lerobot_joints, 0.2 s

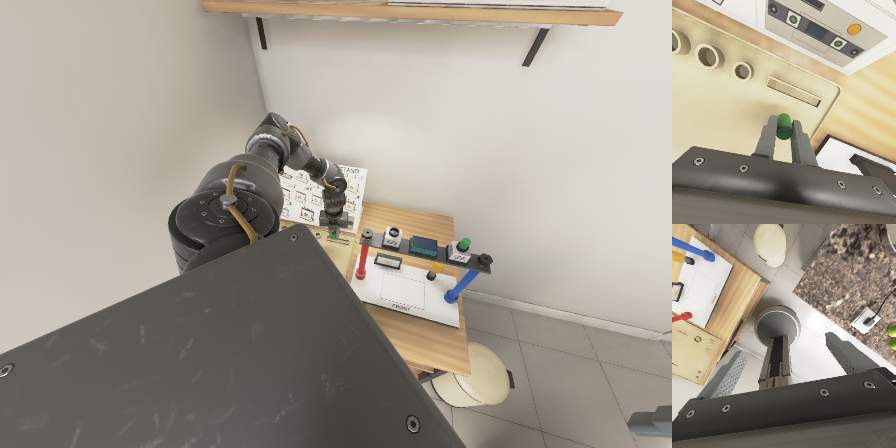R joints 129 28 -92 137 -74 35 -156, 352 -160 536, 0 0 -100, 0 -100 0, 110. L joints 72 64 -121 80 -42 -1 -19, 403 575 93, 1 1 -100, 80 -60 0, 19. Torso joints 920. Base. Head 58 49. Camera 93 67 833, 35 56 -75, 85 -53 0
{"right_j1.pos": 128.5, "right_j2.pos": 27.5, "right_j3.pos": -91.9, "right_j4.pos": 136.8, "right_j5.pos": -74.1, "right_j6.pos": 34.7, "right_j7.pos": -156.4, "right_grip.pos": 100, "left_j1.pos": 71.8, "left_j2.pos": 64.3, "left_j3.pos": -121.0, "left_j4.pos": 79.5, "left_j5.pos": -41.8, "left_j6.pos": -0.6, "left_j7.pos": -19.4, "left_grip.pos": 18, "t1.pos": 919.9, "forward.pos": 0.0, "left.pos": 0.0, "turn_left.pos": 0.0, "pan.pos": 57.8, "tilt.pos": 48.6}

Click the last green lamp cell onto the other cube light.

{"right_j1.pos": 128.5, "right_j2.pos": 27.5, "right_j3.pos": -92.0, "right_j4.pos": 136.7, "right_j5.pos": -74.2, "right_j6.pos": 34.7, "right_j7.pos": -156.5, "right_grip.pos": 100, "left_j1.pos": 80.0, "left_j2.pos": 69.5, "left_j3.pos": -119.0, "left_j4.pos": 87.7, "left_j5.pos": -51.4, "left_j6.pos": -2.4, "left_j7.pos": -18.4, "left_grip.pos": 0, "t1.pos": 919.8, "forward.pos": -0.1, "left.pos": 0.2, "turn_left.pos": 0.0, "pan.pos": 57.7, "tilt.pos": 48.6}
